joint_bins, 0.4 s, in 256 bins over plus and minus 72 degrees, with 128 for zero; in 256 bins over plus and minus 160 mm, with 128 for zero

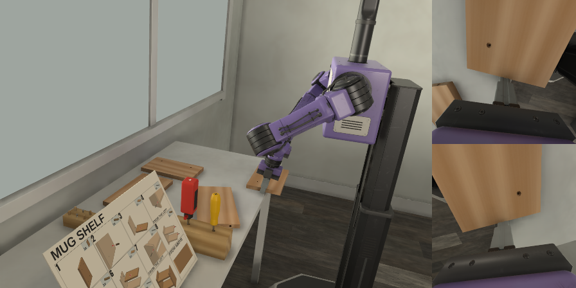R joints 42 74 82 125 13 65 -31, 303 -282 777, 18 -3 -98, 98 -6 18, 0. L joints 58 17 69 104 15 88 -17, 318 -5 776, 17 1 -98, -98 5 -17, 0. Torso joints 847. Base. Camera 191 1368 1458, 23 -91 -34, -96 -27 7

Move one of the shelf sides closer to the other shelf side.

129 133 128 130 131 125 126 0 130 133 127 134 128 128 128 0 128 128 128 128
